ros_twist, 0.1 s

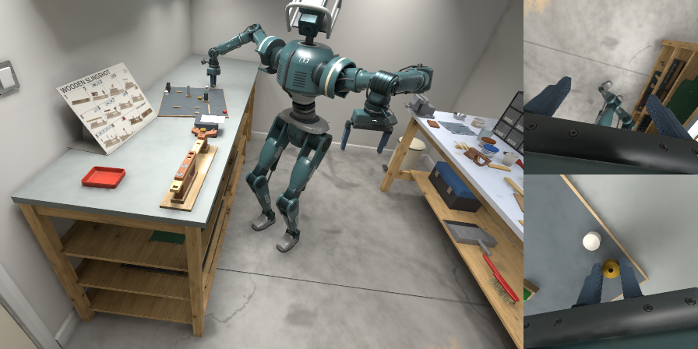R 64 -709 41, 2 0 -100, -86 -51 -1, 25. L 353 535 268, -1 0 -100, 71 -71 -1, 110. Base. Camera 1158 855 690, -60 -55 -58, -73 68 10

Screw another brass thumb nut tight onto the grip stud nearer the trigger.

right_twist: {linear: {x: 0.089, y: 0.128, z: 0.064}, angular: {x: -0.01, y: 0.00, z: 0.90}}
right_gripper: {position: 0.013}
left_twist: {linear: {x: 0.000, y: 0.000, z: 0.000}, angular: {x: 0.00, y: 0.00, z: 0.00}}
left_gripper: {position: 0.110}
cmd_vel: {linear: {x: 0.000, y: 0.000}, angular: {z: 0.00}}
